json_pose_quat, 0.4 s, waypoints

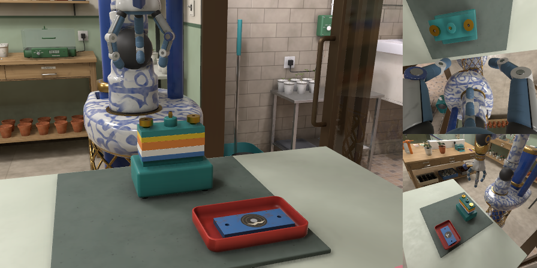R 368 -25 256, 1 1 -100, -62 -79 -1, 79, tips 0 -48 146, 41 24 147, -41 24 146. Base. Camera 1204 -159 365, -91 29 -30, 30 95 1
{"arm": {"position": [0.368, -0.025, 0.256], "rotation": [0.006, -0.945, 0.327, -0.003], "gripper": 0.079, "thumb": [0.000, -0.048, 0.146], "index": [0.041, 0.024, 0.147], "middle": [-0.041, 0.024, 0.146]}, "base": [0.000, 0.000, 0.000]}

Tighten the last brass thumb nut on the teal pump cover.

{"arm": {"position": [0.364, -0.025, 0.257], "rotation": [0.005, -0.951, 0.308, 0.002], "gripper": 0.080, "index": [0.042, 0.024, 0.147], "middle": [-0.042, 0.024, 0.146]}}
